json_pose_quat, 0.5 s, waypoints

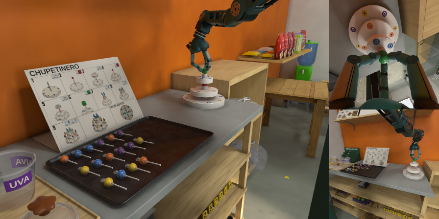R 642 -76 1006, -15 -23 -96, -50 -82 28, 21, tips 0 -19 151, 16 9 151, -16 9 151. Base. Camera -361 793 1237, 80 -50 -33, -53 -85 -1
{"arm": {"position": [0.642, -0.076, 1.006], "rotation": [0.135, 0.953, -0.269, -0.042], "gripper": 0.021, "thumb": [0.000, -0.019, 0.151], "index": [0.016, 0.009, 0.151], "middle": [-0.016, 0.009, 0.151]}, "base": [0.000, 0.000, 0.000]}

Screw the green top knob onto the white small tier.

{"arm": {"position": [0.643, -0.078, 1.005], "rotation": [0.098, 0.710, -0.691, -0.096], "gripper": 0.006, "thumb": [0.000, -0.007, 0.145], "index": [-0.002, 0.002, 0.141], "middle": [0.002, 0.002, 0.141]}}
